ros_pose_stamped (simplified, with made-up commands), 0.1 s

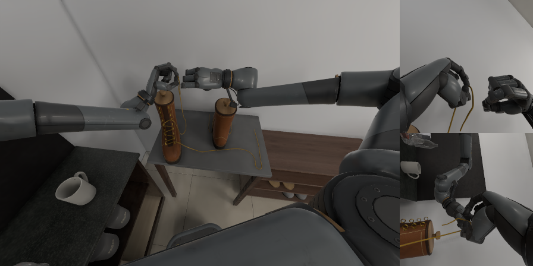R 587 -93 365, 66 65 -37, -42 73 53, 4, tips 17 32 108, 25 61 109, 6 44 75, -13 40 67. L 628 -75 384, 6 -100 -4, -67 -1 -74, 0, tips 17 -39 107, 24 -50 109, 6 -45 65, -13 -42 58. Base. Camera 125 -20 631, 62 -17 -76, -27 -96 0
right_pose: {position: {x: 0.5867, y: -0.0932, z: 0.3646}, orientation: {x: -0.067, y: 0.825, z: 0.359, w: 0.432}}
right_gripper: {position: 0.0039}
right_thumb: {thumb_x: 0.0172, thumb_y: 0.0318, thumb_z: 0.1077}
right_index: {index_x: 0.0252, index_y: 0.0608, index_z: 0.1089}
right_middle: {middle_x: 0.0056, middle_y: 0.0436, middle_z: 0.0747}
right_ring: {ring_x: -0.0131, ring_y: 0.0403, ring_z: 0.0668}
left_pose: {position: {x: 0.6283, y: -0.0751, z: 0.3835}, orientation: {x: 0.282, y: -0.665, z: 0.653, w: 0.230}}
left_gripper: {position: 0.0000}
left_thumb: {thumb_x: 0.0168, thumb_y: -0.0395, thumb_z: 0.1074}
left_index: {index_x: 0.0242, index_y: -0.0498, index_z: 0.1087}
left_middle: {middle_x: 0.0056, middle_y: -0.0449, middle_z: 0.0654}
left_ring: {ring_x: -0.0135, ring_y: -0.0421, ring_z: 0.0577}
base: {forward: 0.0000, left: 0.0000, turn_left: 0.000}

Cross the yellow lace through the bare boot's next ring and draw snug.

right_pose: {position: {x: 0.5863, y: -0.0939, z: 0.3652}, orientation: {x: -0.067, y: 0.824, z: 0.359, w: 0.432}}
right_thumb: {thumb_x: 0.0173, thumb_y: 0.0318, thumb_z: 0.1078}
right_index: {index_x: 0.0254, index_y: 0.0608, index_z: 0.1090}
right_middle: {middle_x: 0.0056, middle_y: 0.0439, middle_z: 0.0746}
right_ring: {ring_x: -0.0134, ring_y: 0.0403, ring_z: 0.0662}
left_pose: {position: {x: 0.6303, y: -0.0761, z: 0.3891}, orientation: {x: 0.229, y: -0.712, z: 0.629, w: 0.210}}
left_thumb: {thumb_x: 0.0180, thumb_y: -0.0427, thumb_z: 0.1059}
left_index: {index_x: 0.0242, index_y: -0.0458, index_z: 0.1057}
left_middle: {middle_x: 0.0056, middle_y: -0.0444, middle_z: 0.0654}
left_ring: {ring_x: -0.0133, ring_y: -0.0419, ring_z: 0.0579}
base: {forward: 0.0000, left: 0.0000, turn_left: -0.001}
